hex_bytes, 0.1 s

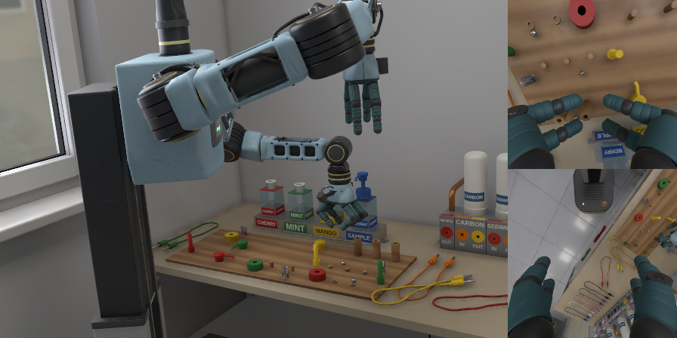R 197 225 1245, 0 100 0, 2 0 100, 112, tips 19 -66 131, 19 66 131, -19 66 131, -19 -66 131. L 189 585 1625, -1 100 0, -71 -1 70, 23, tips 19 20 109, 19 -20 109, -19 -20 109, -19 20 109. Base. Camera 1482, -2 24 97, 100 8 0

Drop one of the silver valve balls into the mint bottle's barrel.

8008008008008008000008008008008008008008008008008008008008167C28167FD8027DFC96800800800800800800800800800800800800800800800
